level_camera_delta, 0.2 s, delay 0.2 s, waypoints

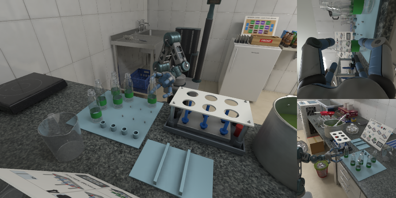R 62 395 726, -49 0 -87, 61 71 -35, 97, tips 0 -58 158, 59 0 157, 0 58 158, -59 0 157. Base. Camera 484, 1 55 84, 100 -1 0

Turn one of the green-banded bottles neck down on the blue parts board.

R494500489500499500499t500500500i500500500m500500500r500500500 B499500501
